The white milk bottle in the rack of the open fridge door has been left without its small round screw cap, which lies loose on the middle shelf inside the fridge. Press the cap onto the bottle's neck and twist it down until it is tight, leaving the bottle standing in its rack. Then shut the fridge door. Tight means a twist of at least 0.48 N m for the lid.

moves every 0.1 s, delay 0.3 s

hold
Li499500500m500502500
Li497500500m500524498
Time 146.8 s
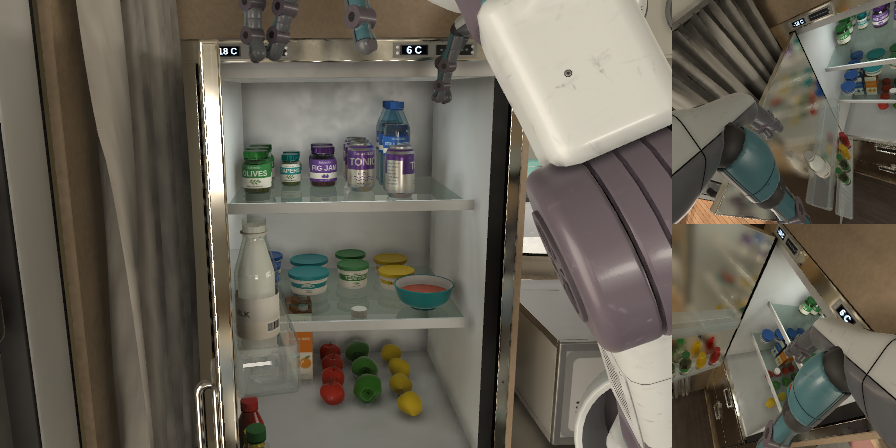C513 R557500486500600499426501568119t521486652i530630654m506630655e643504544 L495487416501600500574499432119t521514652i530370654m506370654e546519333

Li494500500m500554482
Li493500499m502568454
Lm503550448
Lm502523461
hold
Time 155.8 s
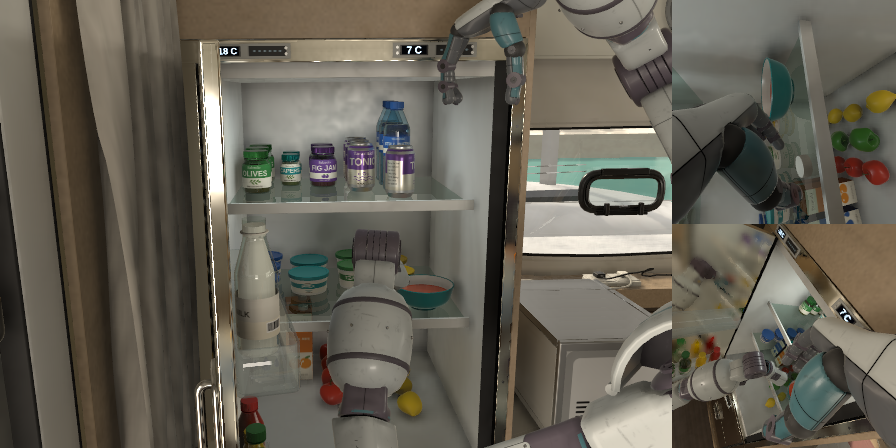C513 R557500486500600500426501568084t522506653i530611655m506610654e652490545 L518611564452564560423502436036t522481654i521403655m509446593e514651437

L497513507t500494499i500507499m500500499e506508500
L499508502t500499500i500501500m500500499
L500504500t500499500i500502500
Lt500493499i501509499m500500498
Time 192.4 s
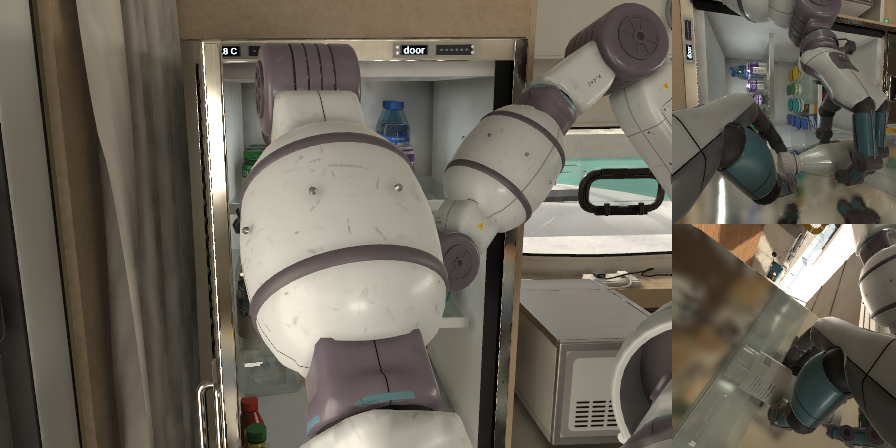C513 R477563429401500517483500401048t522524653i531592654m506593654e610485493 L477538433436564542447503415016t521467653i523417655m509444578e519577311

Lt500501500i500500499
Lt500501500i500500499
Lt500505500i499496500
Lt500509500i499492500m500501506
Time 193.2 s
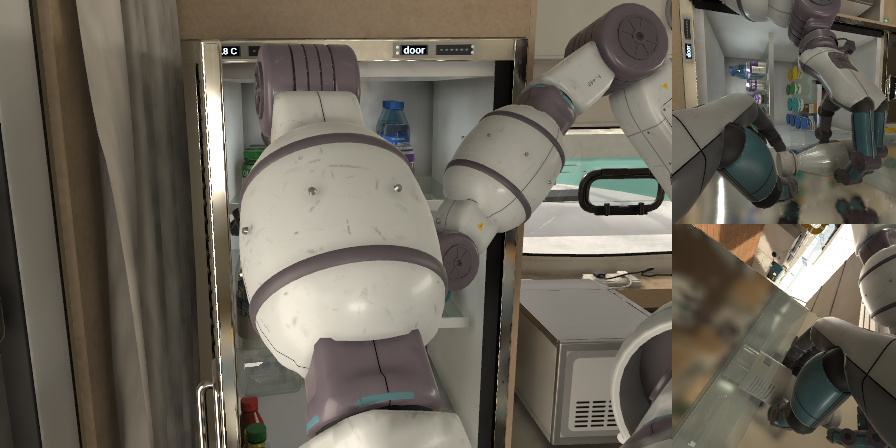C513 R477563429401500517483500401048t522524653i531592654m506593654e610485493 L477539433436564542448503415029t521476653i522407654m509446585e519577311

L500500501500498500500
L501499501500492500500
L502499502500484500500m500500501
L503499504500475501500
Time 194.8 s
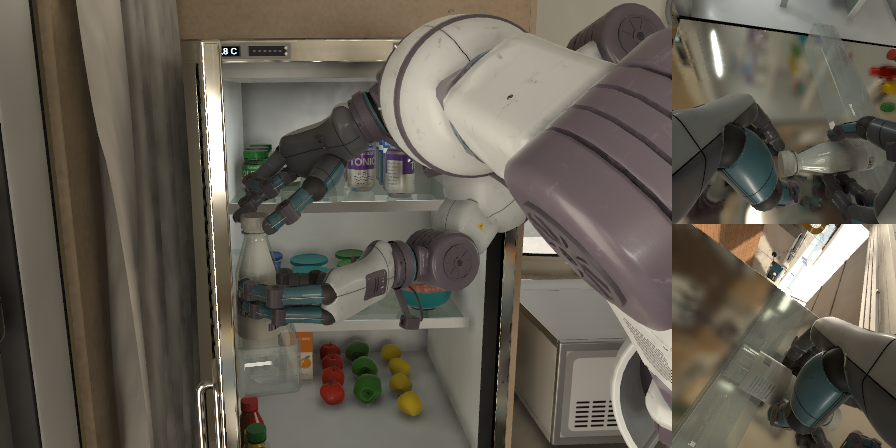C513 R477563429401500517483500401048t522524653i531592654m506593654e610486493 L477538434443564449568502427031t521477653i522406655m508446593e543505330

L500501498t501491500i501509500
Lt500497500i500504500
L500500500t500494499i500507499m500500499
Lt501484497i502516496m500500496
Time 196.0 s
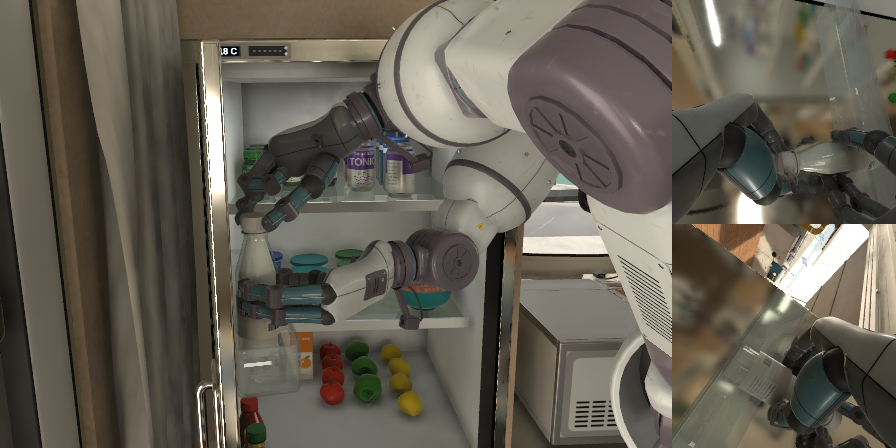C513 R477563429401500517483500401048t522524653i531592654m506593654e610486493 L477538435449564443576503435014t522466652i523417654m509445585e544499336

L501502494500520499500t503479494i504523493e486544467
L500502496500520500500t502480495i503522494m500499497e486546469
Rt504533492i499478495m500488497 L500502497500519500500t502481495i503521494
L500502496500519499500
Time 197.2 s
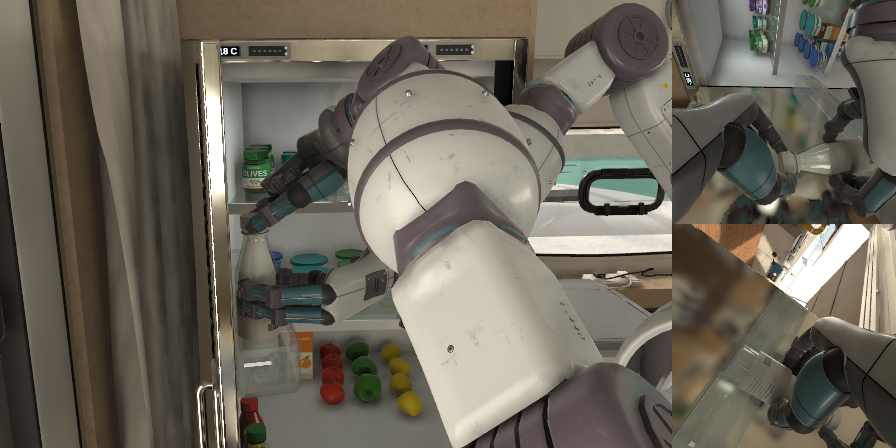C513 R477563429401500517483500401048t522524653i530592655m506593654e610486493 L478538433423564501501503400014t521465652i523416655m509444578e528553309

L498502496499519500500
L498502497499520500500
L498502497499520499500
L498502496499519499500
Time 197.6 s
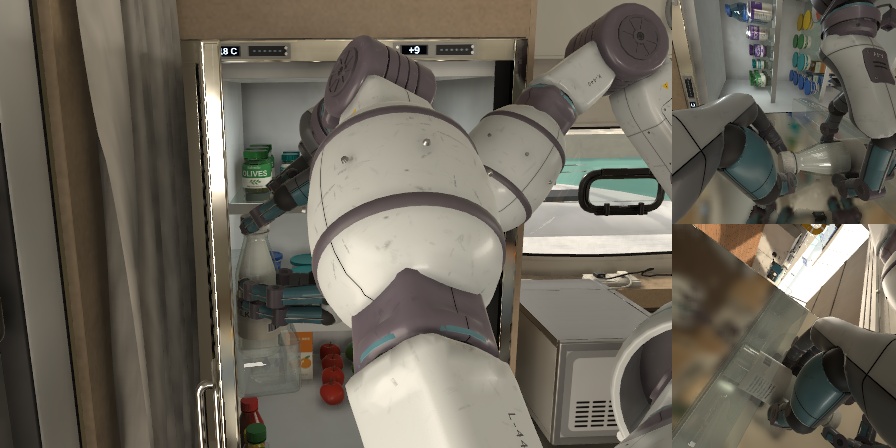C513 R477563429401500517483500401048t522524653i530592655m506593654e610485493 L477538433425563520477503403015t521466652i523416655m509444578e522570310

L498502497499516499500
hold
hold
L499502500500500500500
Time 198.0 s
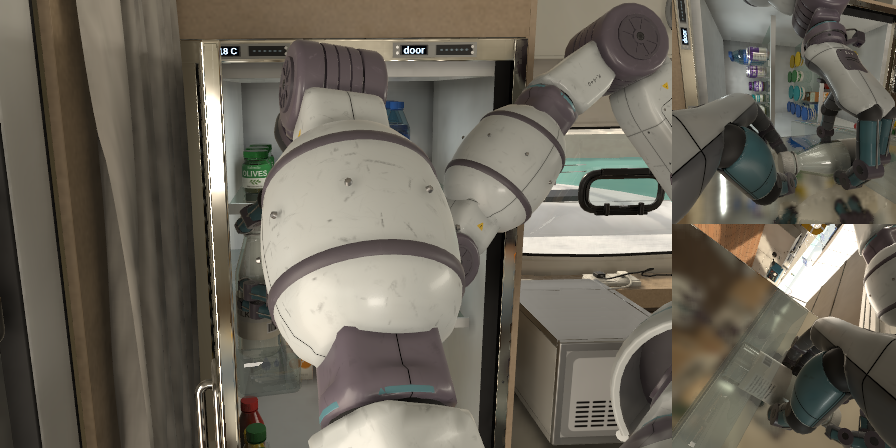C513 R477563429401500517483500401048t522524653i530592655m506593654e610485493 L477538433433564538453503412015t521466652i523417654m509444578e519577311

hold
hold
hold
Lt502491498i502511498
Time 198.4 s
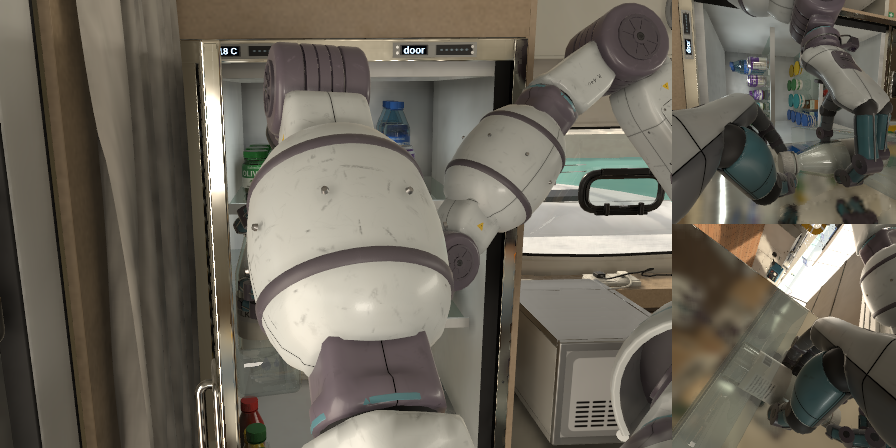C513 R477563429401500517483500401048t522524653i530593655m506593654e610486493 L477538433434564540451504413015t521466652i523416654m509444578e519578312

Lt500499500i500501500
Lt500501500i500499500
hold
Lt500501500i500500499
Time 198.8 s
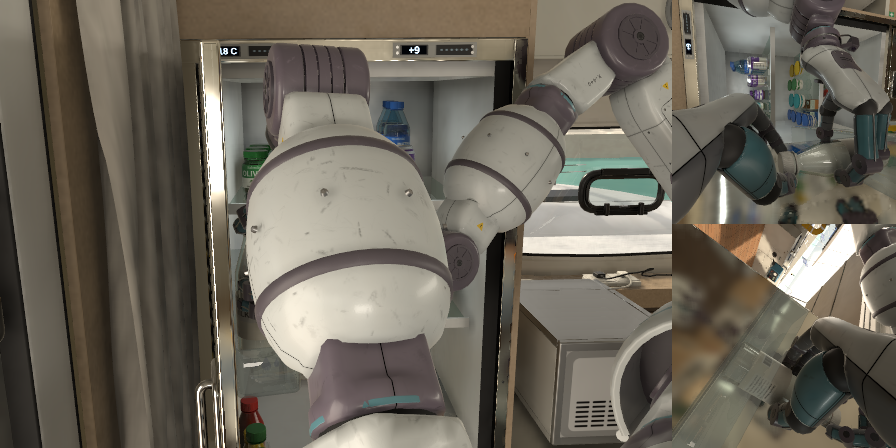C513 R477563429401500517483500401048t522524653i530593655m506593654e610485493 L477538433434564540451504413016t521466652i522415655m509444578e519578312

Lt500501500
Lt501505500i500497500
Lt501509500i499492500m500501506
Li499491500m500501507
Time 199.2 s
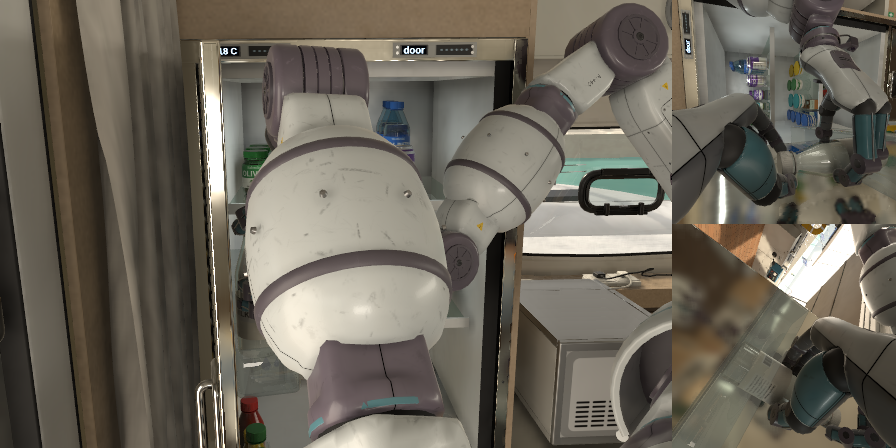C513 R477563429401500517483500401048t522524653i530593655m506593654e610486493 L477539433434564540451503413018t521467652i522413654m509444578e519578312

Lt500506501i499496500m500500507
Lm500500508
Lm500500507
L501500501499498500500m500501506
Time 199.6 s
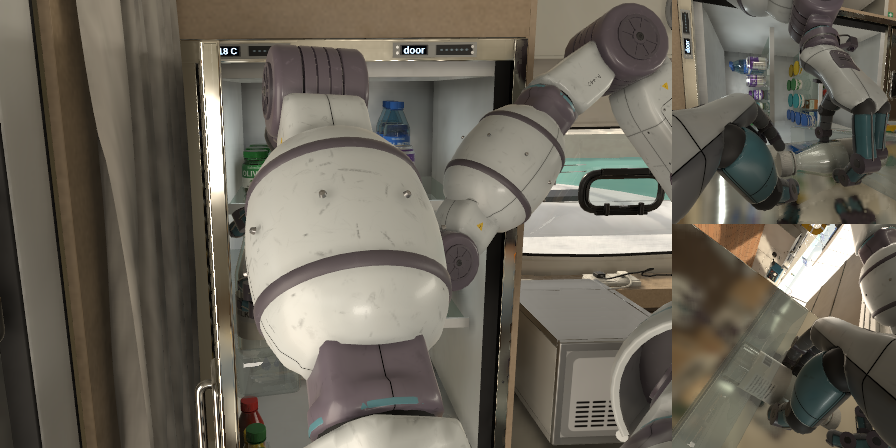C513 R477563429401500517483500401048t522524653i530592655m506593654e610485493 L477539433434564540451503413030t521476653i521405654m509445585e519578312

L501500501499493500500m500500503
L502499503500485500500
L502499504500476500500
L503498505500470500500
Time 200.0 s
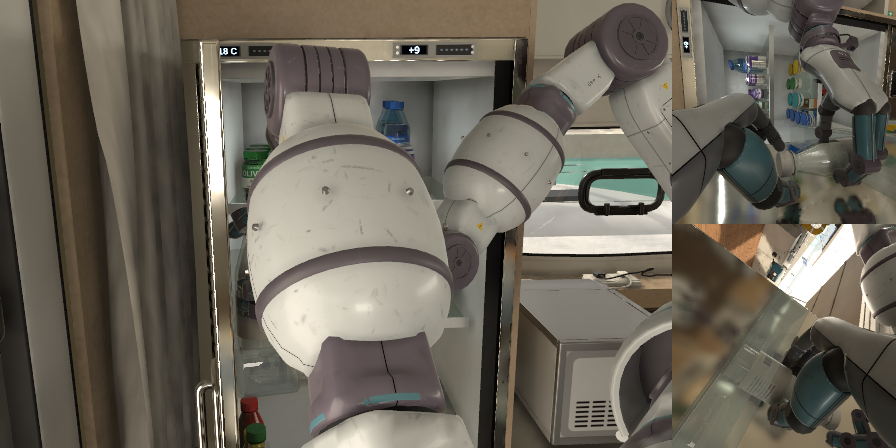C513 R477563429401500517483500401048t522524653i530592655m506593654e610485493 L477539433433564536454503411031t521477653i521406654m509446592e520576311

L503498506500467501500
Rt502532492i499477495 L502499507500466501500e524430499
L501500507501466501500
L500500507501466501500
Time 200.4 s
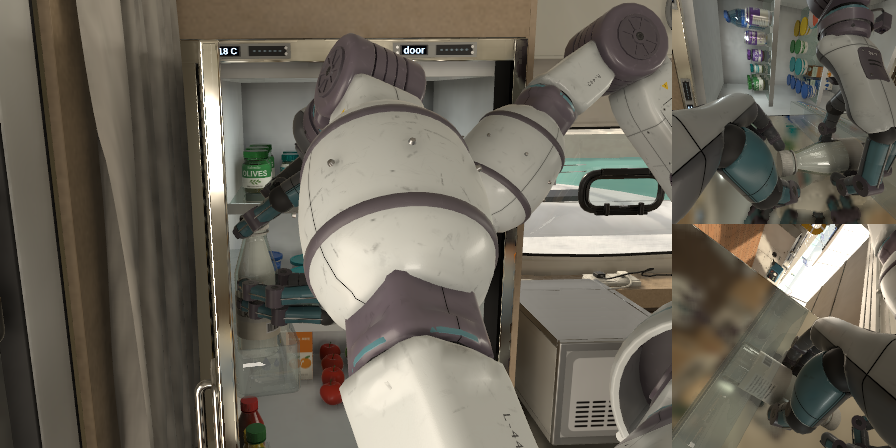C513 R477563429401500517483500401048t522524653i530592655m506593654e610485493 L477538433424565502499502400031t521477653i521406654m509446592e525560309

L499499507500466501500
L498500507500467501500
L498500506500467501500
L498500505500471500500
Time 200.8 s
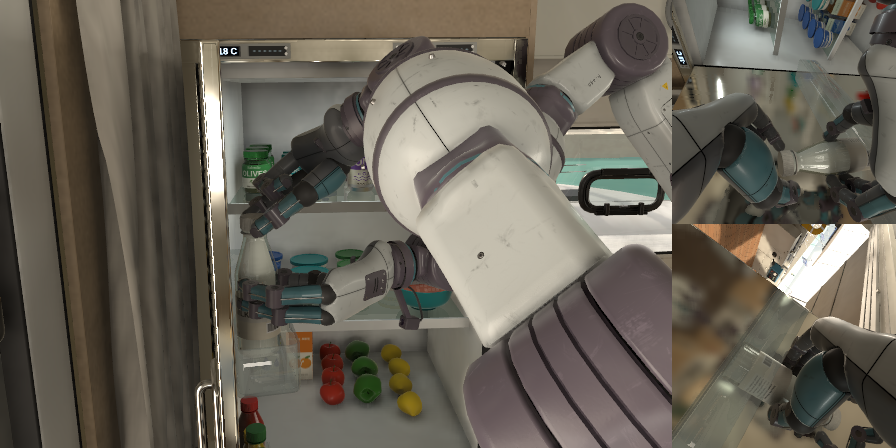C513 R477563429401500517483500401048t522524653i530592655m506593654e610486493 L477539434430565470541502409031t521477653i521406654m509446592e537525316

L498499504500478500500
L498500502500486501500t500496500i500503500
Lt500493500i501506500
Lt500490500i501509500
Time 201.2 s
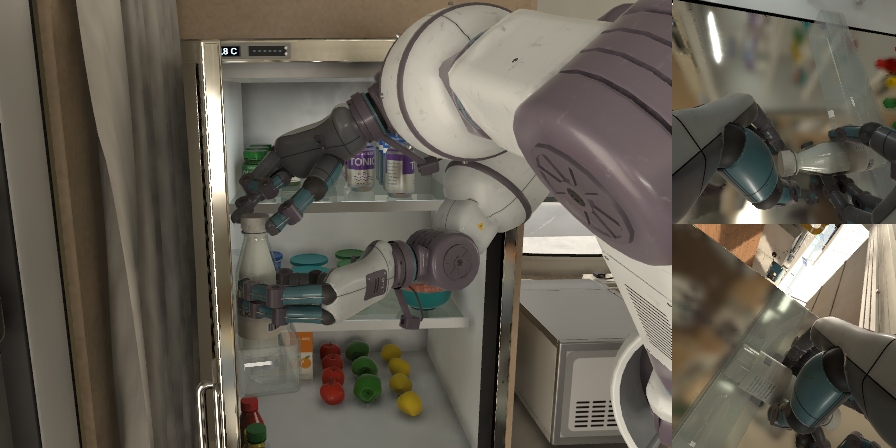C513 R477563429401500517483500401048t522524653i530592655m506593654e610486493 L477539435447564445574502432031t521477653i521406654m509446592e544501334

Lt500495500i501510501
Lt500496500i500504500
L500500501t500500499i500501500
Lt500492498i501507498m500500499
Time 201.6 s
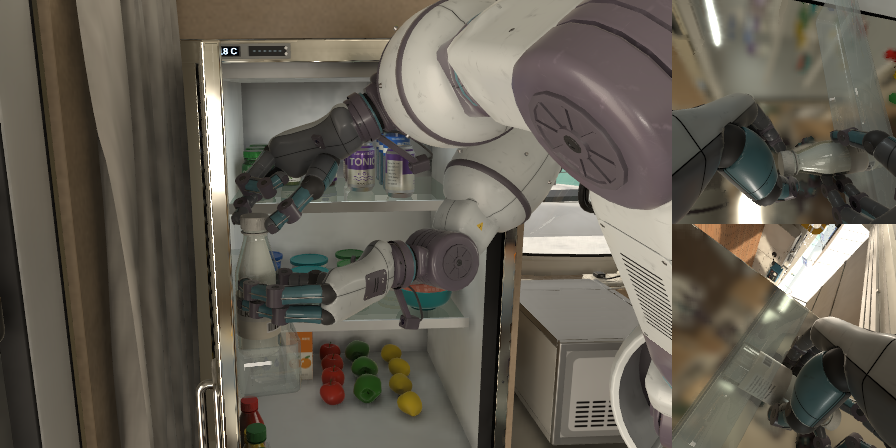C513 R477563429401500517483500401048t521524653i530592655m506593654e610486493 L477538434449564442577503436018t521469654i522415655m509446592e545498337

Lt501485496i502515496m500501496
Lt502477494i504523493
Lt503477494i504523493m500500496
L501500499500503500500i504523493m500500496
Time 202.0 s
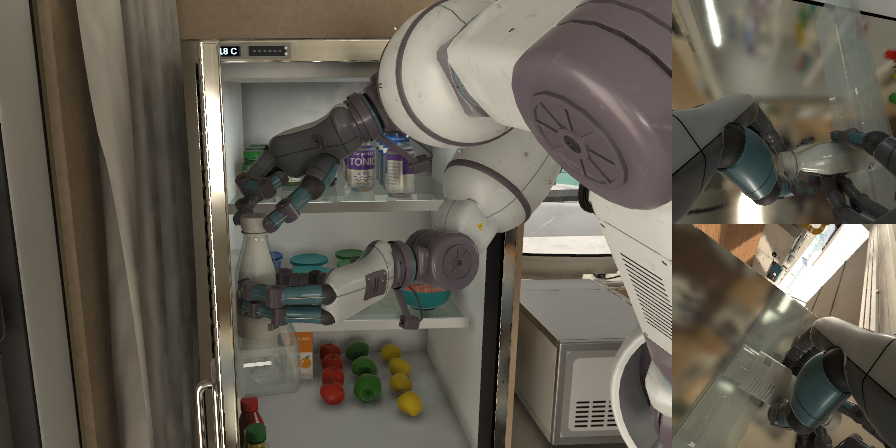C513 R477563429401500517483500401048t522524653i530592655m506593654e610486493 L477539435449564442577503436015t521467653i523416654m509446590e545498337

L502500499500510499500t502479494i503521494m500500496
L502501497500516499500t502480494m500500496
L502501495500519500500t501481495i502520495m500500496
L501501495500519500500t501482495m500500496
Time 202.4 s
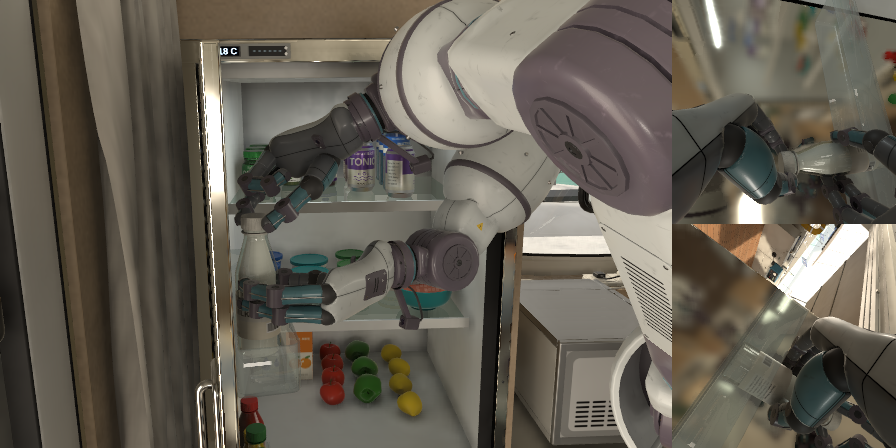C513 R477563429401500517483500401048t522524653i530592655m506593654e610486493 L477538435446564445573503432014t522466653i523417654m509446586e544501333

L501501496500519500500t501483496i503520495m500500496
L501501497500519499500t500485496i503519495m500499497
L501501497500519499500t500487497i503517495
L500501497500519500500t499489497i503516495m500498498e481552479
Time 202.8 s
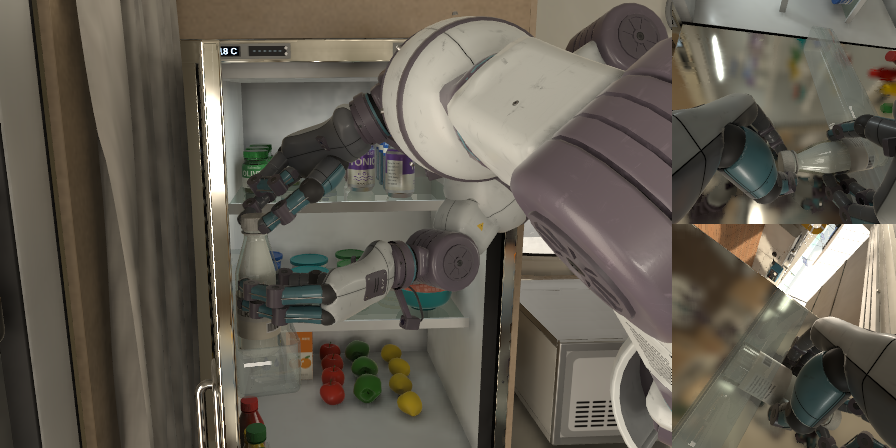C513 R477563429401500517483500401048t521524653i530592655m506593655e610485493 L477538434433564461552503415013t523464652i522415655m509446581e540516320

L500501497500520500500t498490498i503516496m500499499
L499502497500520500500t498489497i503519495
L499501496500520499500t498486497i504522494
L499502496500519499500i503520494
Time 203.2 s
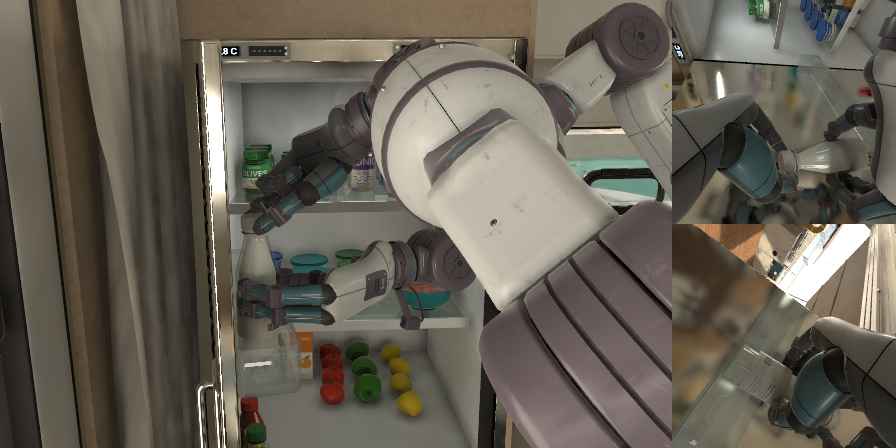C513 R477563429402500518482500402048t521524653i530592655m506593655e610485493 L478538434425564480528503404014t524464652i522414655m509444579e534536312

L499502496500519500500t498488497i503518495
L498502497500519500500
L497502497500519499500i502515496
L497502496500519499500t500489497i502513496
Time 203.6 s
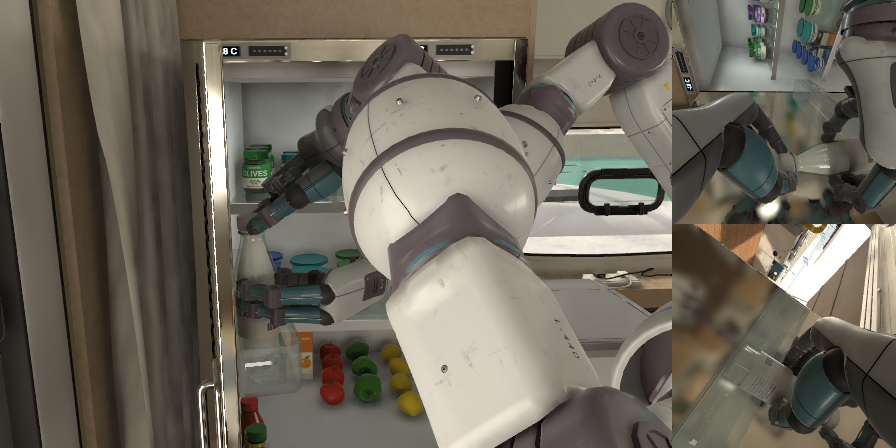C513 R476563429402500518482500402048t520524653i530592655m506593655e610485493 L478538433423564501500503400012t522464652i523418654m509444579e527556309

L497501496499519499500t500491498i501511497
L497501496499519499500t501496499i501504499m500500501
L497501496499519499500t500501500i500499500m500501503
L497501497500516499500m500501504
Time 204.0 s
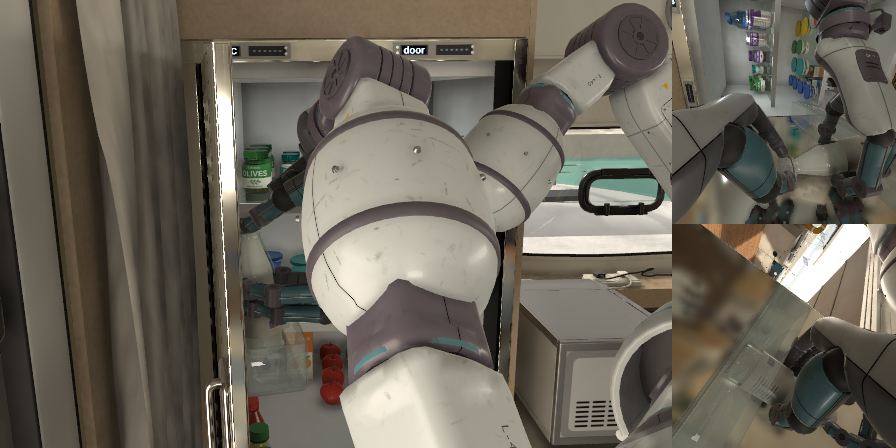C513 R476563429402501517483500402048t520524653i530592655m506593655e610485493 L478538433426564523473503404009t521462652i524422653m509444579e521571310

Lm500501505
Lt500498500i500502500
Lm500500503
Lm500500502
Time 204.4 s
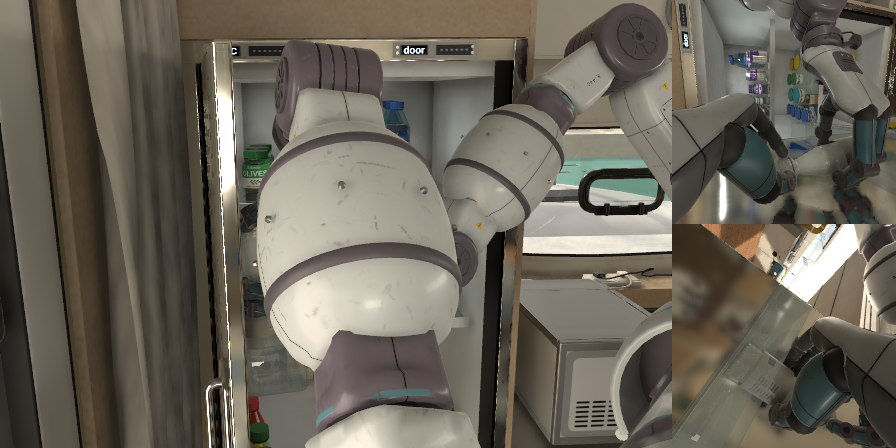C513 R476563429402501517483500402048t521524653i530592655m506592655e610486493 L477538433433564538454503411010t521464652i524420653m509445582e519577311

L499501500t500499500i500501500m500500501
L499502500t500501500i500500499m500500499
Li500499500
Lt500501500
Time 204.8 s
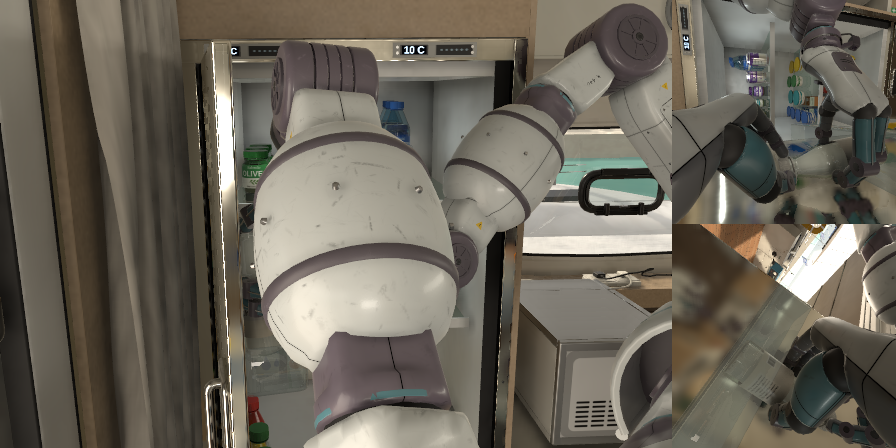C513 R476563429401500517483500401048t521524653i530592655m506592655e610486493 L478538433433564537454503411009t522463652i524421654m509446585e519577311

L499501500t500501500i500498500
Lt500502500i500498500
Lt500505500i499494500
Lt500509501i499492501m500500503
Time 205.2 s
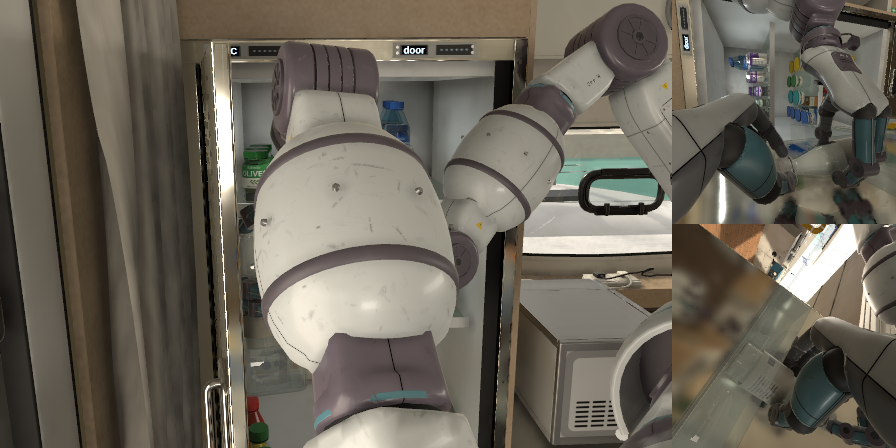C513 R476563429401500517483500401048t521524653i530592655m506592655e610486493 L478539433433564537454503411012t522465652i524419653m509445584e519577311

Lt499510501m500500506
Li499496501m500500507
L500500500t500502500m500500505
Li499499500
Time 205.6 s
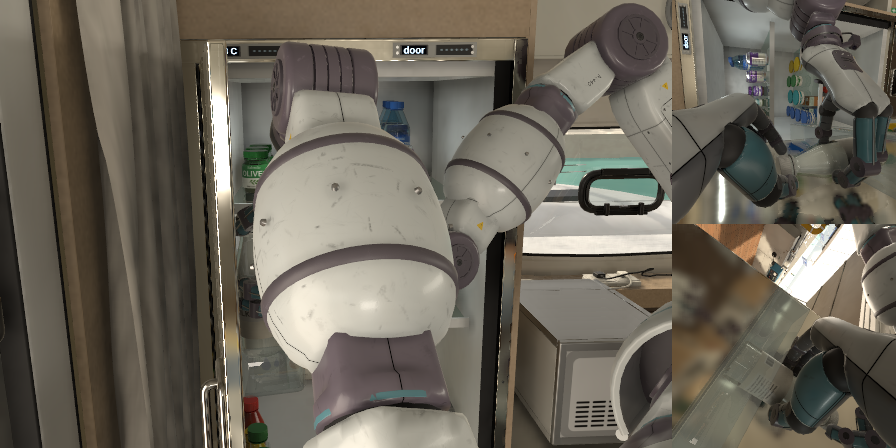C513 R477563429401500517483500401048t521524653i530592655m506592654e610486493 L477539433433564537454503411025t521474653i523412654m509446588e519577311

Lm500500502
hold
L500499500i500499500
L501497500
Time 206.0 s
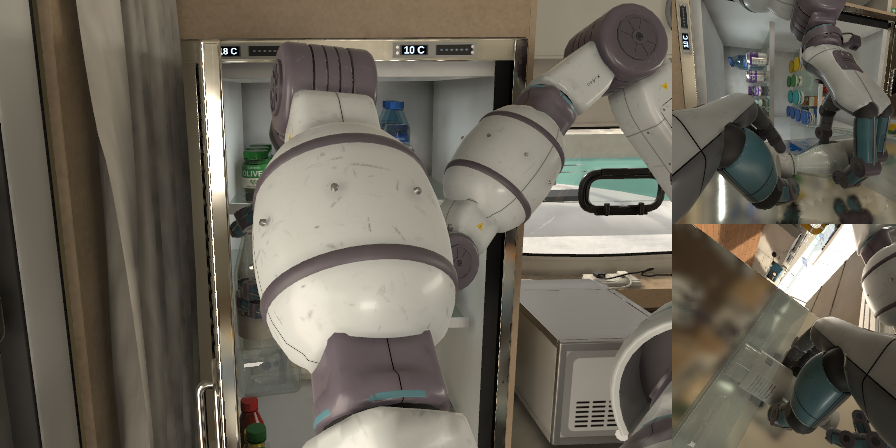C513 R477563429401500517483500401048t522524653i530592655m506592654e610486493 L477539433433564537454503411026t521475653i522410654m509446592e519577311

Rt503529493i500480495m500489497 L501495501t500501500i500498500
Rt503526494i500482496m500490497 L502492501
Rt501515498i500490499m500495499 L502491501499497498500t500502500i500498500
Rt500502500i500499500m500499500e499502505 L503491502499493496500t500502500
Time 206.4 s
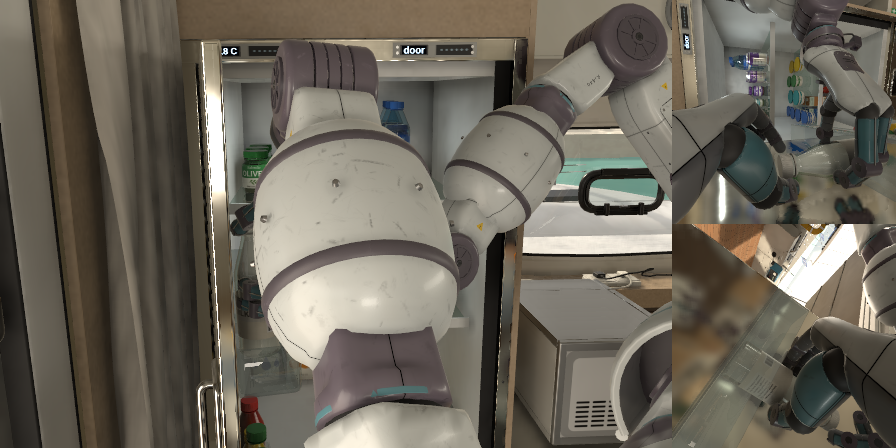C513 R477563429401500517483500401048t522524653i530592655m506592654e610486493 L478537433433564537454503411027t521475653i522409654m509446593e520575311

Rt499500500i500501500m500501500e497504510 L502493503499488493500t500503500i499498500
Rt500500499e497505513 L501495504499482489500
Rt500501500e497505513 L499495504499478486500t500503500i499497500
Rt500501500m501500500e496506513 L498498504498477485500
